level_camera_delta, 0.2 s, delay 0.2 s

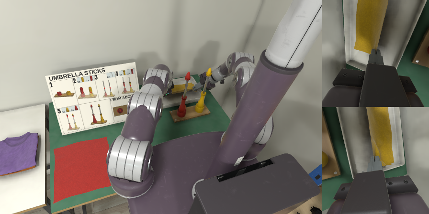R 254 870 966, -54 81 23, -28 -44 85, 2. L 67 869 907, 4 92 40, 29 37 -88, 2. Base. Camera 1680, 4 74 68, 100 -5 0

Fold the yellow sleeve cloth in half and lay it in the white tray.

R508519473499505488499 L505521474489500496499 B500500500
